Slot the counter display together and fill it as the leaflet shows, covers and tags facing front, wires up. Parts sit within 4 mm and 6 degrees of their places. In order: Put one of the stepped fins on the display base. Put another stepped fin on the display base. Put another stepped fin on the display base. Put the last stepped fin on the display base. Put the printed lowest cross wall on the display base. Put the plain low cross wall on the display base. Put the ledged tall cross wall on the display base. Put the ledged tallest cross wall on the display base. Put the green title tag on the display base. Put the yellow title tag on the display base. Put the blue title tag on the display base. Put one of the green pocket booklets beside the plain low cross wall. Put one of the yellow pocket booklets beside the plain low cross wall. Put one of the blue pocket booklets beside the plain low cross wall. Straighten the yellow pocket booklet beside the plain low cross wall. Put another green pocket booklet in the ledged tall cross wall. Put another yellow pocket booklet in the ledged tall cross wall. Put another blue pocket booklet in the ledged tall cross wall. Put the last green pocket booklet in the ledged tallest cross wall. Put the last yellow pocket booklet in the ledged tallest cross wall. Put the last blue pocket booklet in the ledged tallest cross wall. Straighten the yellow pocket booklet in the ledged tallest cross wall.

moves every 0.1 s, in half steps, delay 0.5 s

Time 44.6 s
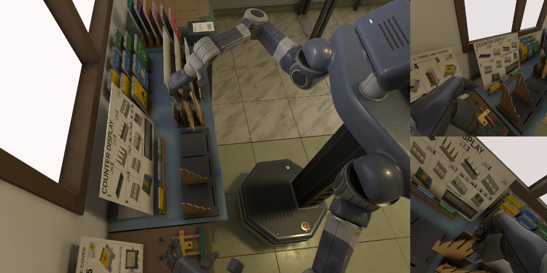C559 R475693405507600501401507490000t515539624i524553625m506553625r490540560l480538556e546657471 L490684270507583556597509476096t515512623i521394624m504394625r487393622l472396602e571692244

R504500473496464504500
R504500473496464504500e497516497
R504500473497464506500
R504500476497466506500
R504500476496466504500
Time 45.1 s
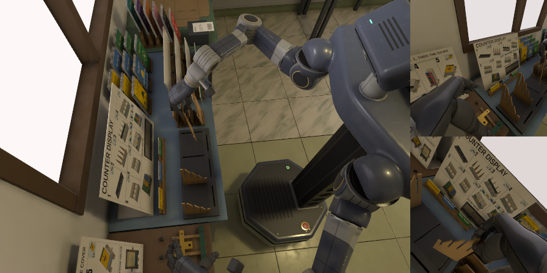C559 R476693392504600500407503463000t515539624i524553625m506553625r490540560l480538556e540659467 L490684270507583556597509476096t515512623i521394624m504394625r487393622l472396602e572692244

R504500473496464504500
R504502473497464503500
R504502473497464503500
R505500474496464504500e485512483
R504500476497464506500
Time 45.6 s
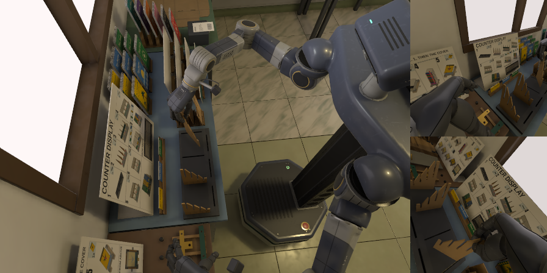C559 R476693384500600497425498434000t515539624i524553625m506553625r490540560l480538556e539664465 L490684270507583556597509476096t515512623i521394624m504394625r487393622l472396602e572692244

R502500474497464506500
R504500473496464504500
R504500473497464503500
R505502474497464503500
R504502476496466504500
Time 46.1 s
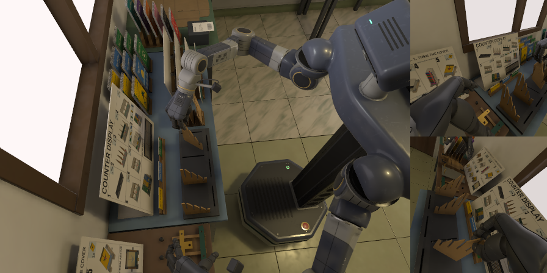C559 R476694377498600494452493413000t515539624i524553625m506553625r490540560l480538556e535669461 L490684270507583556597509476096t515512623i521394624m504394625r487393622l472396602e572692244

R504500476497466506500e478502468
R504500476499466504500e478496468
R502500480497474503500e480498469
R501500487497482503500e487500479
R503498494499490501500
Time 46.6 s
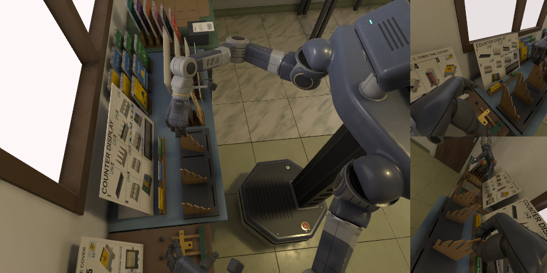C559 R477694369497599490484490402000t515539624i524553625m506553625r490540560l480538556e529672454 L490684270507583556597509476096t515512623i521394624m504394625r487393622l472396602e572692244

R503498500
hold
hold
hold
hold
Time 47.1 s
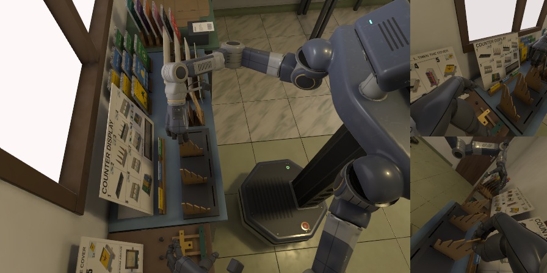C559 R477695364496599487508487401000t515539624i524553625m506553625r490540560l480538556e525673447 L490684270507583556597509476096t515512623i521394624m504394625r487393622l472396602e572692244

hold
R503500503
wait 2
R501498501
hold
R501498501500498497500
R504500501498496496500
R503502500498496496500
R501504501
R501504501
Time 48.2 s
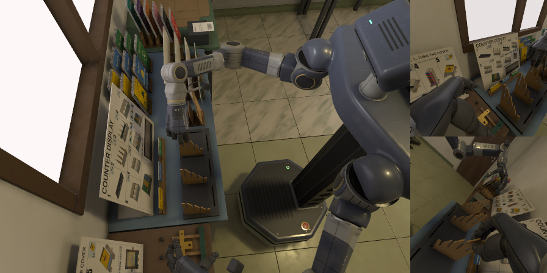C559 R477695364496599487510487401000t515539624i524553625m506553625r490540560l480538556e525673447 L490684270507583556597509476096t515512623i521394624m504394625r487393622l472396602e572692244

hold
hold
hold
R504500501
R507500501
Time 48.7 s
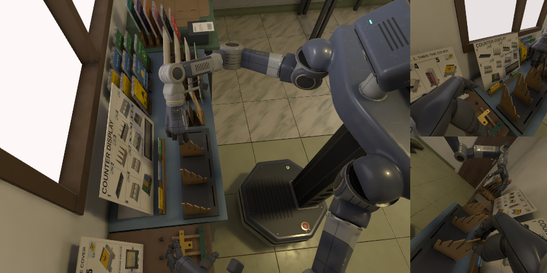C559 R477695363500599486512486402000t515539624i524553625m506553625r490540560l480538556e524673445 L490684270507583556597509476096t515512623i521394624m504394625r487393622l472396602e572692244

R507504501
R506508503
R506510503
R507510501
R503510500500500497500
R497508500
R492508500500500494500
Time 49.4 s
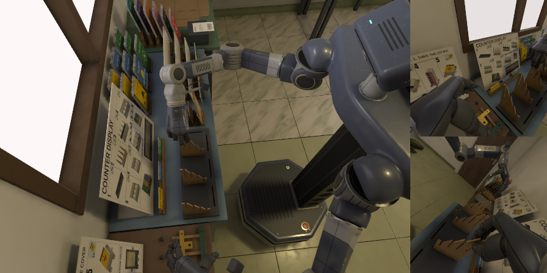C559 R478696363499599486512487402000t515539624i524553625m506553625r490540560l480538556e524674446 L490684270507583556597509476096t515512623i521394624m504394625r487393622l472396602e572692244

R489508500500500492500
R492508500501500493500
R496506502
R499504501
hold
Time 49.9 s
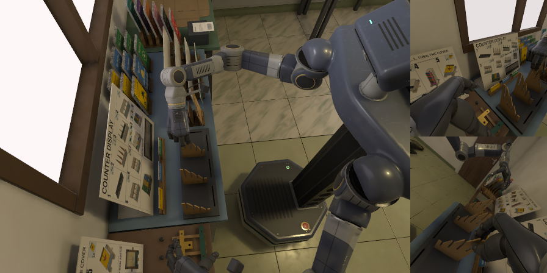C559 R478699363501599486511486402000t515539624i524553625m506553625r490540560l480538556e525676446 L490684270507583556597509476096t515512623i521394624m504394625r487393622l472396602e572692244

hold
hold
Rt501508497i499496498m500496498l500499501
Rt499500500i500499500m500499500l500500501
Rt500499500i500502500m500502500l500501500
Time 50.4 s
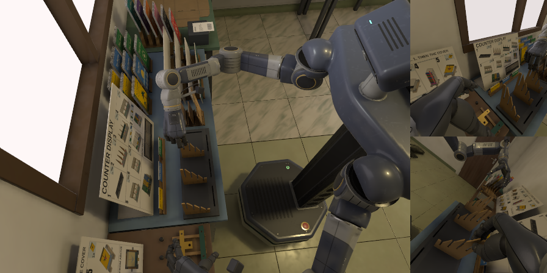C559 R476701363506599487511486402000t515539624i524553625m506553625r490540560l480538556e523676443 L490684270507583556597509476096t515512623i521394624m504394625r487393622l472396602e572692244

Rt500498500i500503500m500503500l500501500
Rt500497500i500504500m500504500
R501500501499500499500t500494500i500507500m500506500r500500502
Rt501496500l500500502
hold
Ri500501500r500500502
Rr500500502l500501501
R504484501r500500502
R504458501r500500502l500501501e493474499
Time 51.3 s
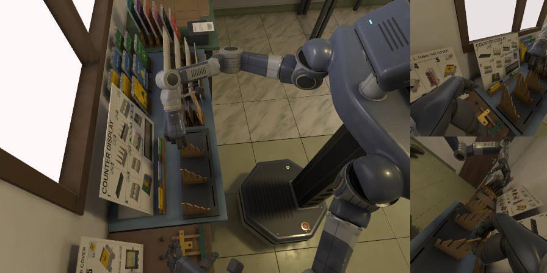C559 R476702363506599487511486402008t514534624i524558625m506558625r490540560l479538557e523676443 L490684270507583556597509476096t515512623i521394624m504394625r487393622l472396602e572692244

R504440507501504501500m500501501r500500502e492460503
R503440517503512500500r500500502
R505454530503522500500
R507478542504530498500
R505494549503536497500
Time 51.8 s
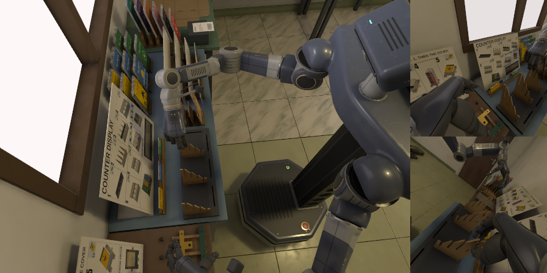C559 R476699363506599486511486402014t515532624i524562625m506561625r490540563l478539559e523675443 L490684270507583556597509476096t515512623i521394624m504394625r487393622l472396602e572692244

R505500549504538496500e534496549
R505500549506538497500
R507498548506536497500
R507498548504536498500
R505498549504538498500
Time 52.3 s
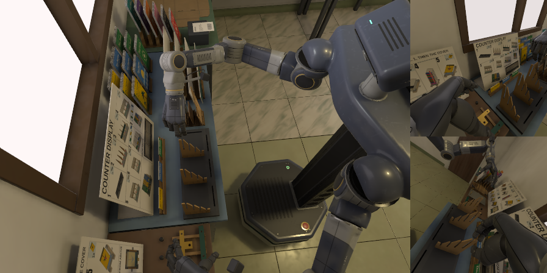C559 R477688371504599489492489401014t515532624i524562625m506562626r490540566l478539559e525669449 L490684270507583556597509476096t515512623i521394624m504394625r487393622l472396602e572692244

R507500551506538497500
R507500548506536497500e533482532
R507498548506536497500e535482530
R507498548506536497500e535484528
R507500548504536498500e532482525
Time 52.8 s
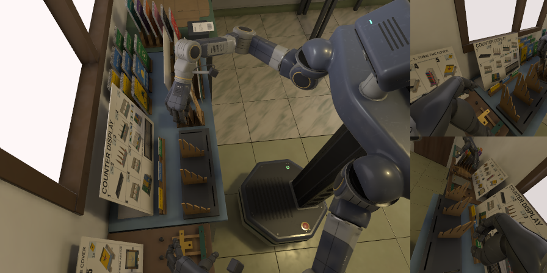C559 R478688384503600492457494410014t515532624i524562625m506562626r490540566l478539559e535668462 L490684270507583556597509476096t515512623i521394624m504394625r487393622l472396602e572692244

R505500549504538498500
R505496549506538497500
R504494548506536497500
R507500548506536497500
R507500548506538497500
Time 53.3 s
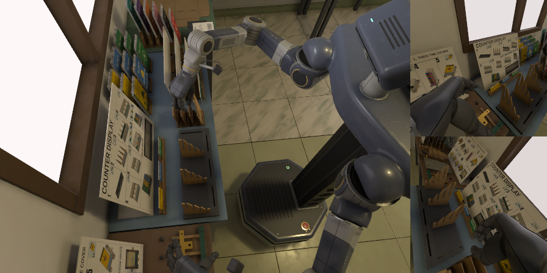C559 R479688397504600495428499430014t515532624i524562625m506562626r490540566l478539559e545664471 L490684270507583556597509476096t515512623i521394624m504394625r487393622l472396602e572692245

R507500548506536497500
R504500548506536497500e517478508
R504504542504532498500e516480507
R505514532504526498500e511490505
R505516521503516500500e509498503
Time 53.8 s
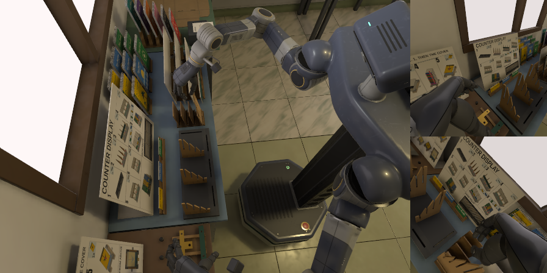C559 R480688411505600498408504460014t515532624i524562625m506562626r490540566l478539559e553659476 L490684270507583556597509476096t515512623i521394624m504394625r487393622l472396602e571692244

R503506508501506499500e500500500
Re496500499
R501498499500500500500
hold
R501498501
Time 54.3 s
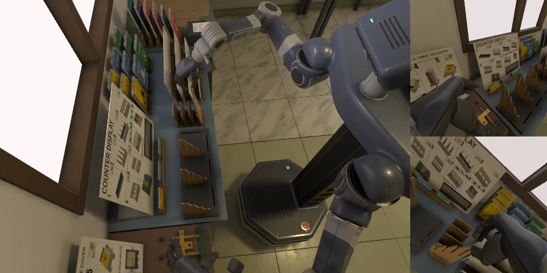C559 R481690422507600500401507489014t515532624i524562625m506562626r490540566l478539559e559655479 L490684270507583556597509476096t515512623i521394624m504394625r487393622l472396602e572692245

R504504501
R506518500
R507528501
R507530501
R508530500
R508528500
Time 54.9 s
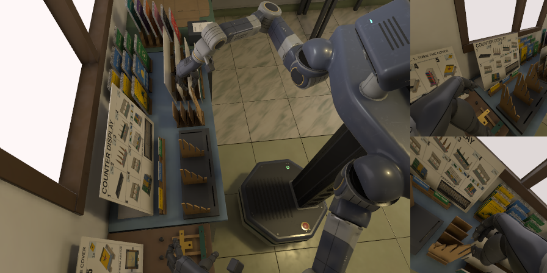C559 R481691422507600501401507490014t515532624i524562625m506562626r490540566l478539559e559655479 L490684270507583556597509476096t515512623i521394624m504394625r487393622l472396602e572692244

R507520501
R504510501
Re501492501
hold
hold
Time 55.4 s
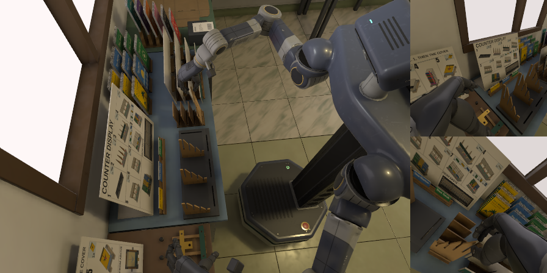C559 R482698422507600501401507490014t515532624i524562625m506562626r490540566l478539559e561659479 L490684270507583556597509476096t515512623i521394624m504394625r487393622l472396602e571692244

hold
hold
Rt500503501i500496500m500495500
Ri500495500m500494500
Rt500504500i500495500m500494499
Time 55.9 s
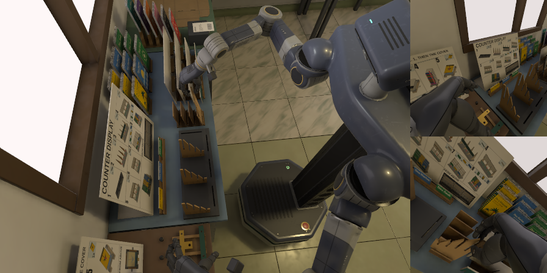C559 R483701423507600501401507490014t515532624i524562625m506562626r490540566l478539559e562660480 L490684270507583556597509476096t515512623i521394624m504394625r487393622l472396602e571692244

Rt500506500i500494500m500494500
Rt500506500i500494500m500494500
Rt500505500i500495500
Rt500506498i499497499m500497498
Rt501513494i498495497m499495496r500500498l501500498
Rt502518492i497493496m499493495r500500497
Rl501500497
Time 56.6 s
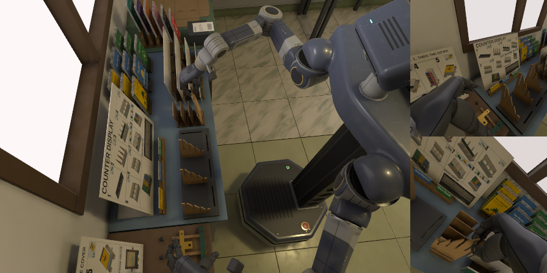C559 R483701423507600501401507490004t515537625i524556626m506555625r490540566l478539559e562660480 L490684270507583556597509476096t515512623i521394624m504394625r487393622l472396602e572692244

Rt502517494i498492497m500491496r500500497
Rr500500497l501500497
Rr500500497
Rl501499501
Rl501499501
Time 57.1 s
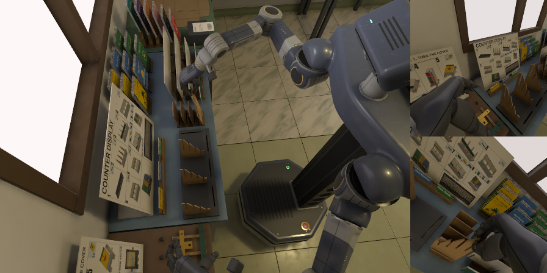C559 R483701423507600501401507490000t515539624i524553625m506553625r490540564l479539558e562660480 L490684270507583556597509476096t515512623i521394624m504394625r487393622l472396602e571692244

hold
Rl501499501
hold
hold
hold
hold
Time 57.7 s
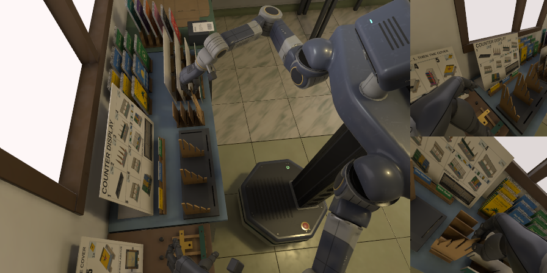C559 R483701423507600501401507490000t515539624i523553625m507553625r491540560l480537556e562660480 L490684270507583556597509476096t515512623i521394624m504394625r487393622l472396602e571692244

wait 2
R499478499
R494460492
R498464462
R504480429
R508490411e438474466
R509494409500498500500
R506498431500486503500
R500498456497474506500
R498500479496468504500
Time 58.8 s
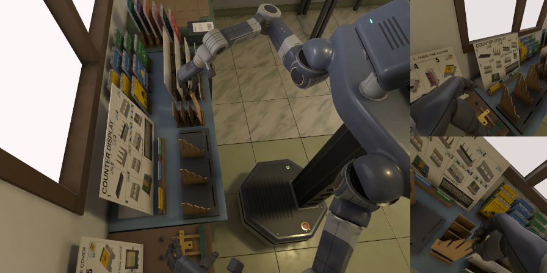C559 R482695419507600501401507490000t515539624i523553625m507553625r491540560l480537556e558657478 L490684270507583556597509476096t515512623i521394624m504394625r487393622l472396602e571692244

R496500493496464504500
R494500497496464504500e509522508
R494498497496464504500
R494498497496464504500
R496500496496464504500
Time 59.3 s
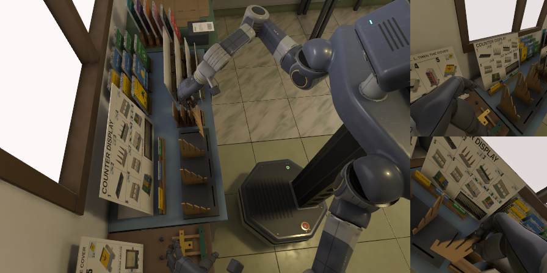C559 R483694399505600501402506480000t515539624i523553625m507553625r491540560l480537556e546654471 L490684270507583556597509476096t515512623i521394624m504394625r487393622l472396602e571692244

R494500497497464506500
R494500497497464506500
R496500496496464504500e493518493
R496500496497464503500
R496498496499464504500
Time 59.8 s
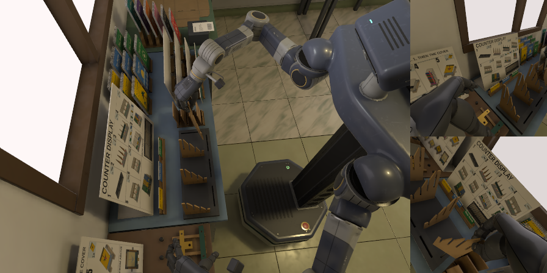C559 R481694397502600499415501448000t515539624i523553625m507553625r491540560l480537556e548661473 L490684270507583556597509476096t515512623i521394624m504394625r487393622l472396602e572692244

R496500496496464504500
R494500494496464504500
R496500496497464506500
R494498497497466506500
R494500497497466503500e477502481
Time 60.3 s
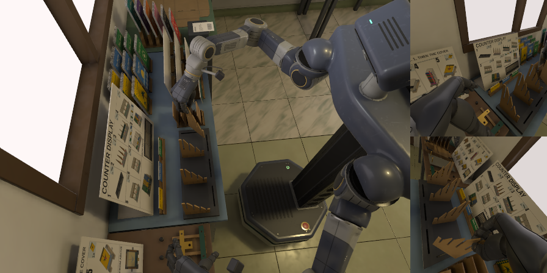C559 R479694396499600496437496422000t515539624i523553625m507553625r491540560l480537556e547667472 L490684270507583556597509476096t515512623i521394624m504394625r487393622l472396602e571692244

R494500494497464503500
R494500494499464504500
R496500496497464506500
R494498497496466504500
R496498499497474503500
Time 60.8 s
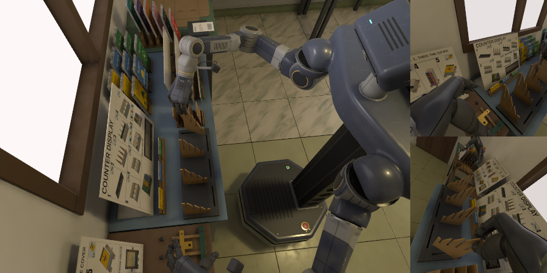C559 R477694394496600492467491406000t515539624i523553625m507553625r491540560l480537556e542672467 L490684270507583556597509476096t515512623i521394624m504394625r487393622l472396602e571692244

R499500499499482501500
R500500500501490501500
hold
R503498500500500500500
hold
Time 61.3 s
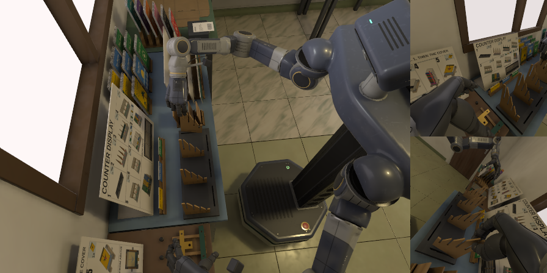C559 R475694393496599488500488401000t515539624i523553625m507553625r491540560l480537556e536673461 L490684270507583556597509476096t515512623i521394624m504394625r487393622l472396602e572692244

hold
R503502500501496501500
R504504498504492501500e494494494
R503506500503494500500
R501506501
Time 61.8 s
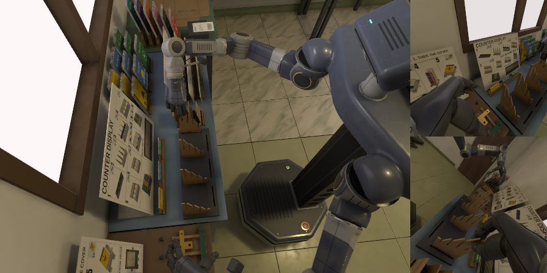C559 R474694393496599487509488401000t515539624i523553625m507553625r491540560l480537556e534672459 L490684270507583556597509476096t515512623i521394624m504394625r487393622l472396602e572692244

hold
hold
hold
R504502501
R506506500
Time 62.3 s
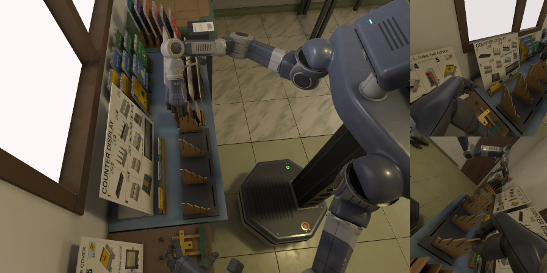C559 R474695392496599489513489401000t515539624i523553625m507553625r491540560l480537556e533672458 L490684270507583556597509476096t515512623i521394624m504394625r487393622l472396602e572692244

R507508501
R506510503
R504510501
R503510500
R496510499501498496500
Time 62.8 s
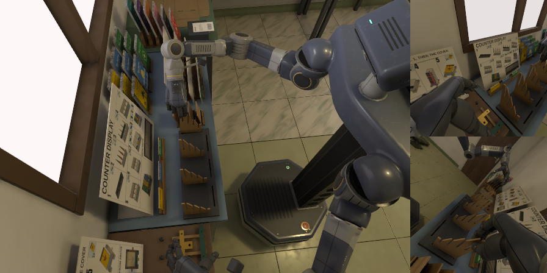C559 R474696392496599489513489401000t515539624i523553625m507553625r491540560l480537556e533672458 L490684270507583556597509476096t515512623i521394624m504394625r487393622l472396602e572692244

R489508497500498492500
R489508497501500493500e484490485
R494508500501500496500e490492490
R499504501
hold
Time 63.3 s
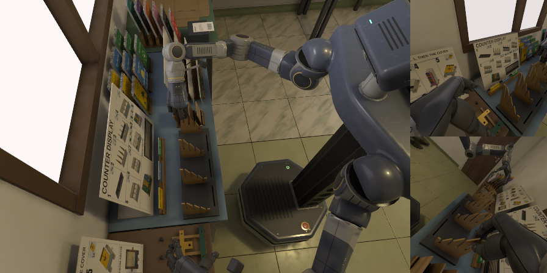C559 R475699393497599489513489401000t515539624i523553625m507553625r491540560l480537556e534674459 L490684270507583556597509476096t515512623i521394624m504394625r487393622l472396602e572692244

hold
hold
Rt501509497i499496498m499496498l500499501
Rt499500500i500499500m500499500l500500501
Rt500499500i500502500m500501500l500501500
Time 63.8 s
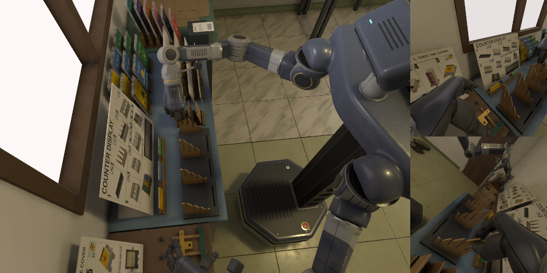C559 R473701392501599489513489401000t515539624i523553625m507553625r491540560l480537556e531673456 L490684270507583556597509476096t515512623i521394624m504394625r487393622l472396602e572692244

Rt500498500i500503500m500503500l500501500
Rt500497500i500504500m500504500
Rt500494500i500506500m500508500r500500502
Rt500496500i500505500r500500503l500500501
Rr499501503l500501502
Rm499501500r499501503l500501502
Rr500500502
R501486501r500500502
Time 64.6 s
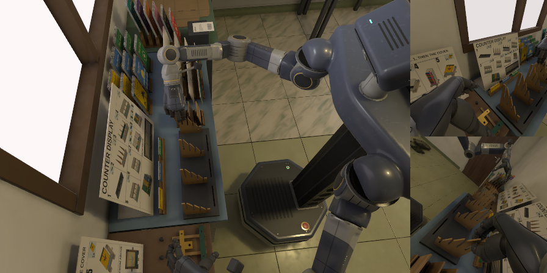C559 R473702392502599489513489401006t515535625i523557625m507556626r491540560l479538557e531673456 L490684270507583556597509476096t515512623i521394624m504394625r487393622l472396602e572692244

R501462501r500500502l500500501
R506444506500504500500
R509438514500510500500e505470513
R513452529500518500500e522478529
R518478545499528501500
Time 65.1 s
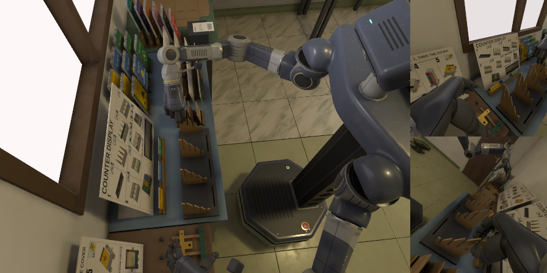C559 R473701392502599489513489401014t515532625i523561625m506562626r490540564l479539559e531673456 L490684270507583556597509476096t515512623i521394624m504394625r487393622l472396602e572692244

R521496553499536501500
R522500555500536500500
R521500553500536500500
R521500553500536500500e560508541
R521500553500536500500e559504537
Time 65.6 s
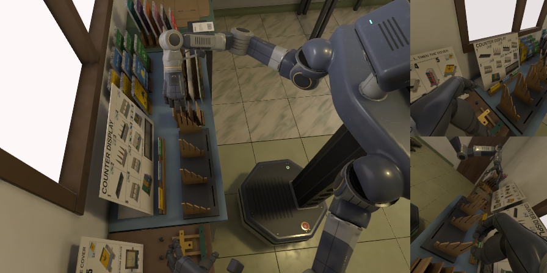C559 R475688397500599489503489401014t515532625i523561625m506562626r490540566l479539560e533667459 L490684270507583556597509476096t515512623i521394624m504394625r487393622l472396602e572692244

R521500553500536500500e559508531
R521502553499536499500e557506527
R521500553499536499500
R521500553500536500500
R522500552500536500500
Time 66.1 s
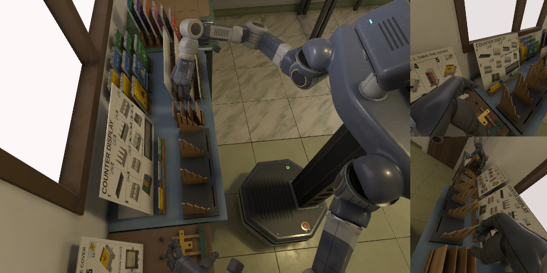C559 R480689411496599490469489406014t515532625i523561625m506562626r490540566l479539560e549671472 L490684270507583556597509476096t515512623i521394624m504394625r487393622l472396602e572692244

R521502553500536500500
R520504555500536500500e553498512
R518506556501536499500
R518508559501536499500
R515514562500536500500
